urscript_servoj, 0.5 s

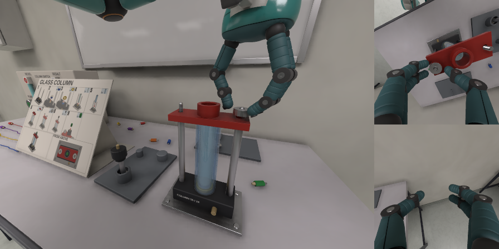R joints 61 83 -36 117 55 -55 139, 593 -293 1106, 84 15 -53, 18 -98 0, 48, tips 0 -33 145, 12 32 146, -12 32 147. L joints 93 64 -62 121 100 -96 -12, 379 154 1018, 0 1 -100, 0 100 1, 30, tips 0 24 145, 12 -23 147, -12 -24 146. Torso joints 469. Base. Head 46 21. Camera 172 67 1059, 65 67 -36, 72 -70 0
servoj([1.0714, 1.4544, -0.6291, 2.0395, 0.9591, -0.9571, 2.4187]) # right
rq_move(158) # right
set_thumb([0.000, -0.033, 0.145]) # right
set_index([0.012, 0.032, 0.146]) # right
set_middle([-0.012, 0.032, 0.147]) # right
servoj([1.6203, 1.1179, -1.0807, 2.1154, 1.7529, -1.6686, -0.2021]) # left
rq_move(194) # left
set_thumb([0.000, 0.024, 0.145]) # left
set_index([0.012, -0.023, 0.147]) # left
set_middle([-0.012, -0.024, 0.146]) # left
set_torso([0.469])
set_base([0.000, 0.000, 0.0000])
set_head([0.8004, 0.3656])

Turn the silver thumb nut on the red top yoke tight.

servoj([1.0724, 1.4567, -0.6276, 2.0407, 0.9604, -0.9572, 2.4189]) # right
rq_move(157) # right
set_middle([-0.012, 0.032, 0.146]) # right
servoj([1.6824, 1.1395, -1.1558, 2.1220, 1.7796, -1.6166, 0.9770]) # left
rq_move(192) # left
set_index([0.012, -0.023, 0.146]) # left
set_base([0.000, 0.000, -0.0005])
set_head([0.7974, 0.3656])
